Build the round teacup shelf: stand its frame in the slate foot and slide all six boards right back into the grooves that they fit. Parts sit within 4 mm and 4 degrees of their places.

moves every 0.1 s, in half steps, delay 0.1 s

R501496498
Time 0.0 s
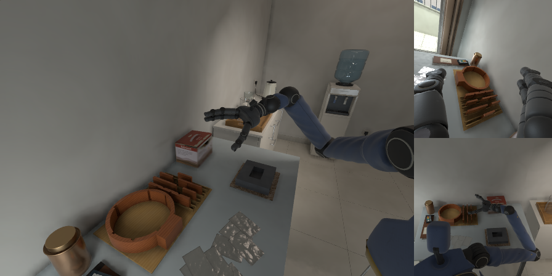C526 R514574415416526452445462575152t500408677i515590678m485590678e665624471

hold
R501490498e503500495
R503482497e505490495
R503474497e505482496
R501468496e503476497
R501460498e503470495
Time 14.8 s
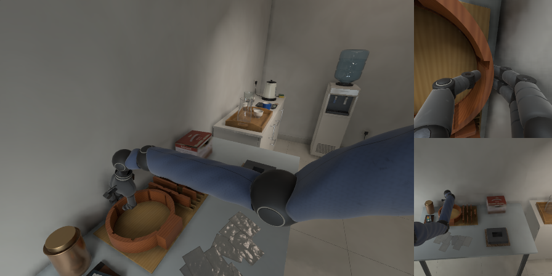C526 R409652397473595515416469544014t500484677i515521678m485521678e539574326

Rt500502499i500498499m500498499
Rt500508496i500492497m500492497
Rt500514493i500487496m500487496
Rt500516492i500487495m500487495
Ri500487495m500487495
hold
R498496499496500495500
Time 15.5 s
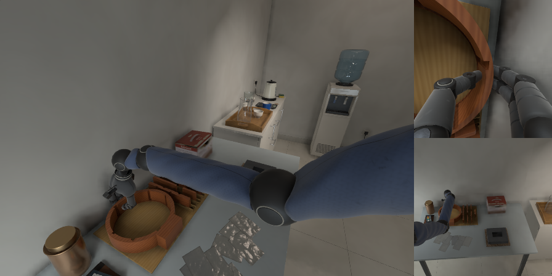C526 R409652397473595515416469544009t500488676i515519678m485519678e539574326

R501478496501500502500
R509452493505502511500
R520426490512502521500
R529412485517500529500
R534412482515500531500
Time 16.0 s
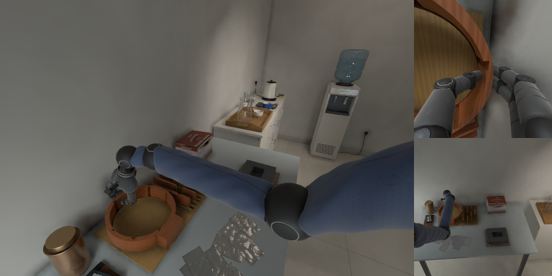C526 R411642396463590521420457542009t500488675i515519678m485519678e548581323

R536416481516500533500e598546495
R540422480518500532500
R546424479518500532500
R549428476518500534500
R554430472518500534500
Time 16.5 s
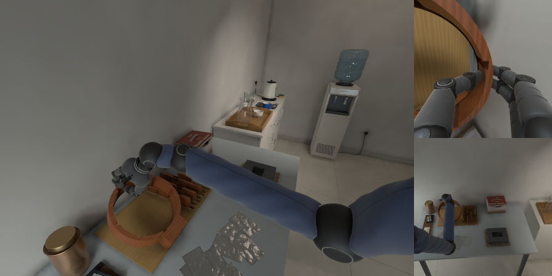C526 R421620391439572534437430534009t500488675i515519678m485519678e575595320

R560434468518500534500
R561436466518498534500
R565444465518498534500
R569448464519500536500
R571454463519500536500e602520448
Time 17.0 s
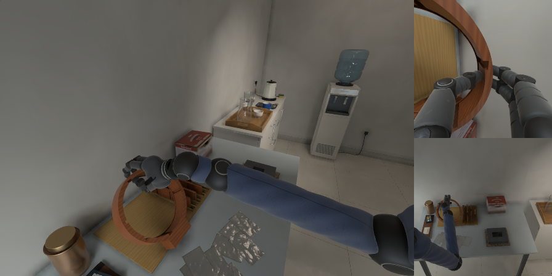C526 R436604382421545542461410521009t500488675i515519678m485519678e607601317

R572458463521500536500e596518441
R574462460520502534500
R578466459518502534500
R578464459519500536500
R576456460519500536500
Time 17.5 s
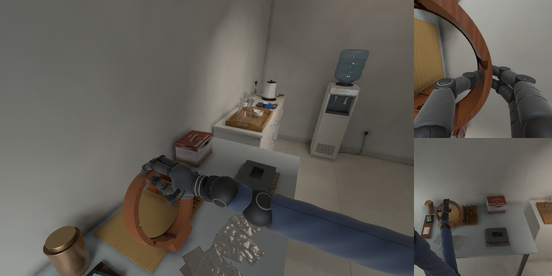C526 R455594372412512547490401506009t500487676i515519677m485518677e633605302

R570440461518500532500
R567424466517500529500i500491497m500490497
R568422483513502523500
R573432500507500519500
R574450527503500510500
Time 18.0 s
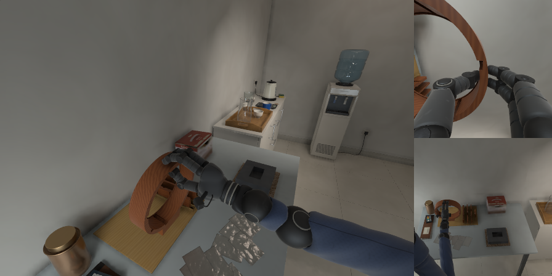C526 R474576365413484547514401493008t500486676i515517677m485516677e651604289

R574468549499500502500
R567484560495500497500
R562490565493500496500
R560492566492500494500
R562492565494500493500e556456549
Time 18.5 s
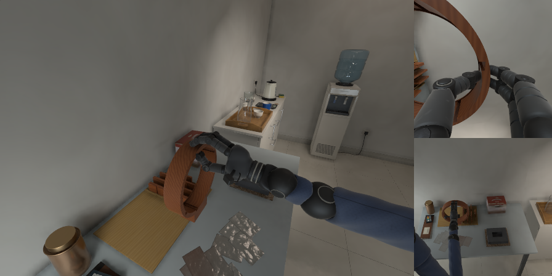C526 R493571380413487547514401497008t500486676i515517677m485517677e668596296

R562492565494500493500e556452549
R565494567491502492500e553450545
R564494565491502492500e552450543
R562492565491500492500e549450542
R560492566491500492500e545450541
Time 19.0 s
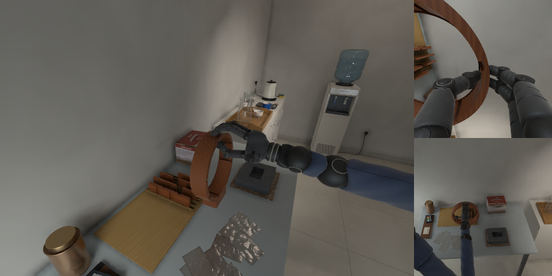C526 R510571398412497548506400505008t500486676i515516677m485517677e683583308

R561490568491500492500
R560492566491500492500
R562492565491500492500
R562494565491500492500
R560492566491500492500
